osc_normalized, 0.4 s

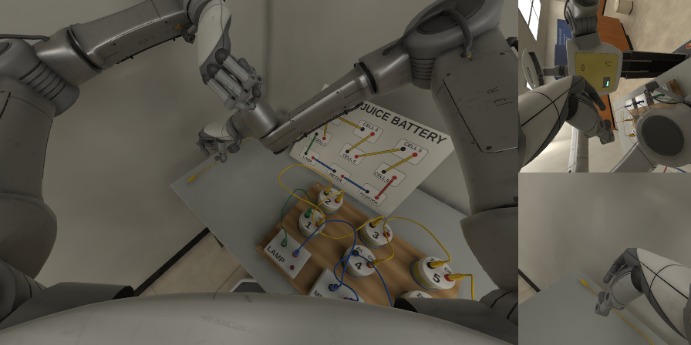R 518 168 161, -5 21 -98, 44 88 17, 10, tips 17 32 122, 18 70 124, 6 47 80, -11 43 71. L 432 19 421, -15 -73 -67, 98 -19 0, 10, tips 17 -32 122, 18 -70 124, 7 -47 80, -11 -43 71. Base. Camera 130 4 618, 59 2 -81, 4 -100 0

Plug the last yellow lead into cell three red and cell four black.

[0.128, 0.426, -0.340, -0.051, 0.267, -0.264, 0.81, 0.000, 0.000, 0.000, 0.000, 0.000, 0.000, 0.000, 0.000, 0.000, 0.000, 0.000, 0.000, -0.001, 0.004, 0.000, 0.000, 0.000, 0.000, 0.80, 0.000, 0.000, 0.000, 0.000, 0.000, 0.000, 0.000, 0.000, 0.000, 0.000, 0.000, 0.000, 0.000, 0.000, 0.000]
